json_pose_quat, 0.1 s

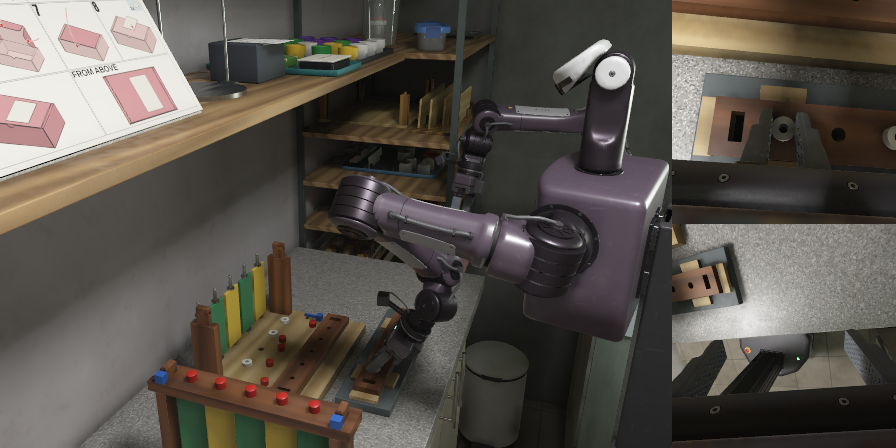R 441 -345 232, 5 29 -96, 11 -95 -29, 110. L 417 137 58, 58 13 -80, 22 -98 0, 21. Base. Camera -130 1121 828, 51 -78 -37, -84 -55 0
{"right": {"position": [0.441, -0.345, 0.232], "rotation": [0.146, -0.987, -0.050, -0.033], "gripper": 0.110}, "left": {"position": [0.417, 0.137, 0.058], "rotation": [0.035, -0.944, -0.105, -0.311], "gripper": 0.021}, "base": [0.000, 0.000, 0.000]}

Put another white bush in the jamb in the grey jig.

{"right": {"position": [0.440, -0.345, 0.232], "rotation": [0.146, -0.987, -0.050, -0.034]}, "left": {"position": [0.417, 0.138, 0.058], "rotation": [0.033, -0.944, -0.105, -0.312], "gripper": 0.036}}
